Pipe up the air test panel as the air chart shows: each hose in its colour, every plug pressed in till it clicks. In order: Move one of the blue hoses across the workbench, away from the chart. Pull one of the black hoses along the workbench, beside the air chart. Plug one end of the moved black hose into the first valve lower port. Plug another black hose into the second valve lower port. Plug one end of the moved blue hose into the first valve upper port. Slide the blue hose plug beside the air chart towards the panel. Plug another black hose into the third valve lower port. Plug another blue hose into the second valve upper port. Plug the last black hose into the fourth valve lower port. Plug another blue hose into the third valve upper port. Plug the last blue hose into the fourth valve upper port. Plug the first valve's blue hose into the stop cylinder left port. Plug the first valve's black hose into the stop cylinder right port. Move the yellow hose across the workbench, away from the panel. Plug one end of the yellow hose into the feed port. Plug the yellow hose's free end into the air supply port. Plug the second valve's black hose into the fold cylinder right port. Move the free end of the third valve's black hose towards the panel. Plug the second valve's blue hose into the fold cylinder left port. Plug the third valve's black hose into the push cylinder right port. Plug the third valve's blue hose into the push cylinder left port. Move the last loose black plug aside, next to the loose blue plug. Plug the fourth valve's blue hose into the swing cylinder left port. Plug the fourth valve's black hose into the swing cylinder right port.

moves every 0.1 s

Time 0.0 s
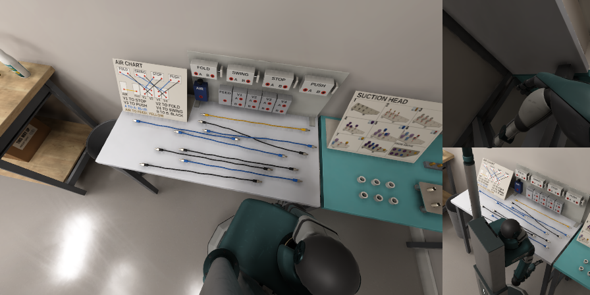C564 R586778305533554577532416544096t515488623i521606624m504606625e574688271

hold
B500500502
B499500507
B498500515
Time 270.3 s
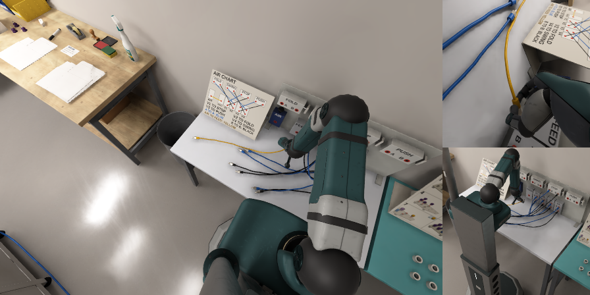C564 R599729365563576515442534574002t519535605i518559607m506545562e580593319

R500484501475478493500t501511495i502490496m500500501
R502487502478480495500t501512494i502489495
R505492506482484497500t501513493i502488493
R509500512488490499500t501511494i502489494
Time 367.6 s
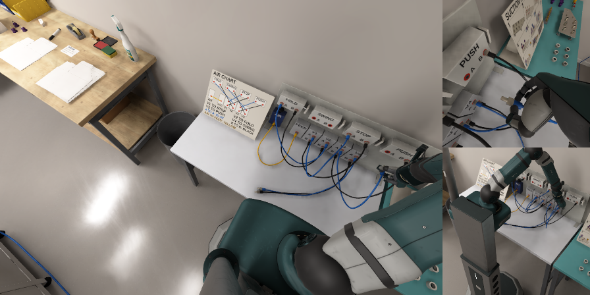C564 R669686314480580557568553449002t518535606i519558607m507545562e615558272

R526511526500499500500
R519508524500498500500
R515507522500498499500
R511505516t503514493
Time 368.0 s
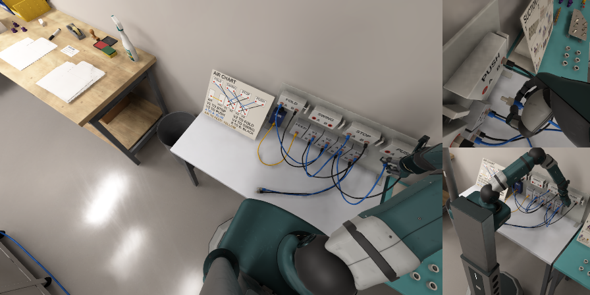C564 R680690326478580556568554450002t518535606i519558607m507545562e620568277

R507503510500499499500
R503501505t503512494i502488494
R501500502t502508496i501492496
Rt501506498i498494497
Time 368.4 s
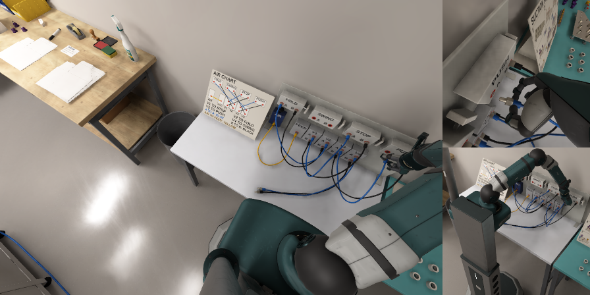C564 R682691329478580556569553451002t520535606i525557607m507545562e621570279

Ri495493496
Ri498494496
R500500500500500500500i500494497
hold
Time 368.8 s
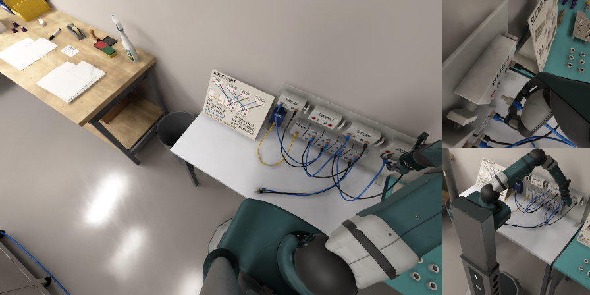C564 R682691329478580556569553451003t520534607i519558607m507545562e621570279

R501500502499501502500
R502501503499502503500
R502501504499502503500
R502501504498502503500
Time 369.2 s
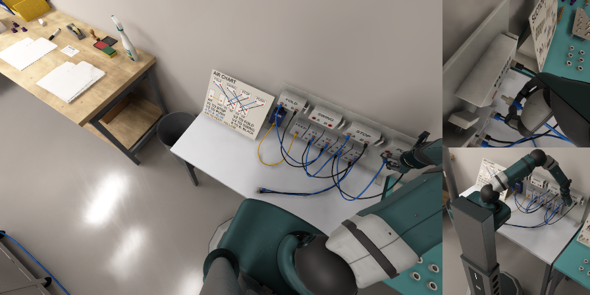C564 R683692330477580556566555449003t520534607i519558607m507545562e621572280

R502500504498502504500
R502501503498502503500
R503500504499501502500
R503500504
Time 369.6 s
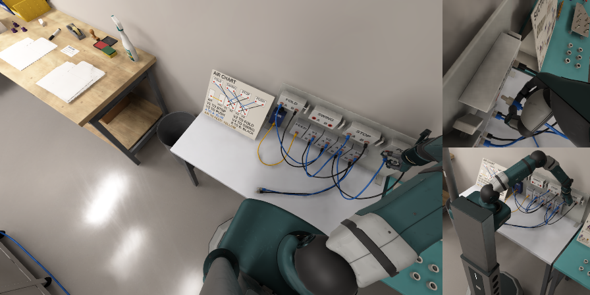C564 R684692331474580555562557446003t520534607i519558607m507545562e622574281

R503500504500499500500
R503500504
R503500504
R504499505t500509496
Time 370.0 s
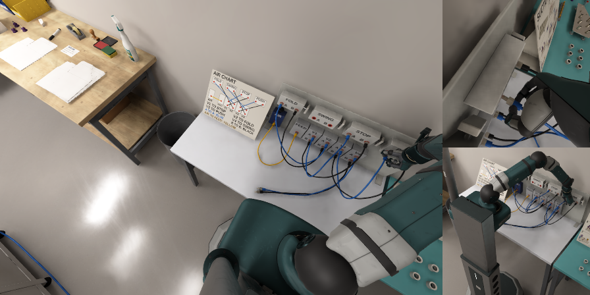C564 R685692333474580554563557447003t520534607i518558607m507545562e622576282

R504499507t501510495i502492496
R500501500t502512494i502490495
R498501497
Rt501510495
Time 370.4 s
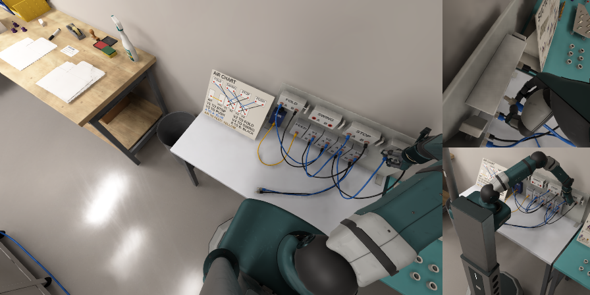C564 R684692333474580554563557447002t520535606i519558607m507545562e622576281

hold
hold
hold
R499499497500499499500t500507497i501492496
